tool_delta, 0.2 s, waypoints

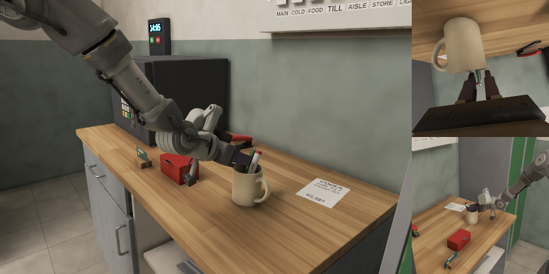R 94 281 659, 68 45 58, -65 0 76, 22. Camera 398, 0 32 95, 100 -1 0

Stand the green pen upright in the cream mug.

R500500499
